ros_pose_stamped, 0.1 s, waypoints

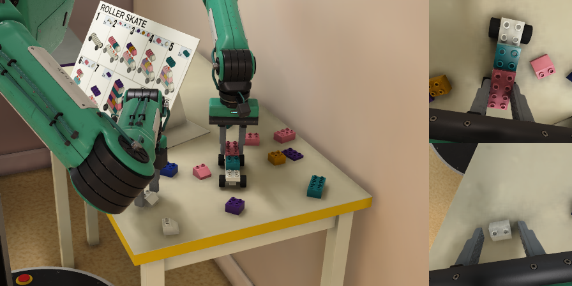R 342 -76 23, 1 1 -100, 32 95 2, 54. L 512 97 54, 0 1 -100, -99 -11 0, 30. Base. Camera 585 -1294 799, -7 88 -47, 100 10 3
right_pose: {position: {x: 0.3415, y: -0.0760, z: 0.0227}, orientation: {x: 0.162, y: 0.987, z: 0.008, w: 0.003}}
right_gripper: {position: 0.0541}
left_pose: {position: {x: 0.5118, y: 0.0968, z: 0.0538}, orientation: {x: -0.745, y: 0.667, z: 0.004, w: 0.003}}
left_gripper: {position: 0.0301}
base: {forward: 0.0000, left: 0.0000, turn_left: 0.000}

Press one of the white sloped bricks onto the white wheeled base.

right_pose: {position: {x: 0.3415, y: -0.0760, z: 0.0187}, orientation: {x: 0.156, y: 0.988, z: 0.009, w: 0.002}}
left_pose: {position: {x: 0.5118, y: 0.0968, z: 0.0358}, orientation: {x: -0.748, y: 0.664, z: 0.005, w: 0.002}}
left_gripper: {position: 0.0207}
base: {forward: -0.0001, left: 0.0000, turn_left: 0.000}
